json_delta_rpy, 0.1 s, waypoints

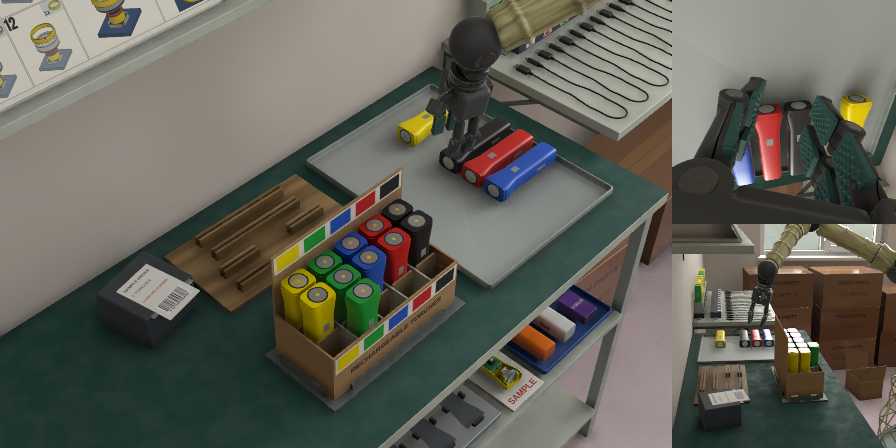R 778 -462 954, 12 -18 -98, 64 -74 21, 44. Base. Camera 600 983 2108, 19 -70 -69, -97 -26 -1

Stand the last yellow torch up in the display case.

{"arm": {"position": {"x": 31.9, "y": -81.8, "z": -29.3}, "rotation": {"roll": -2.5, "pitch": 9.1, "yaw": 6.4}}}
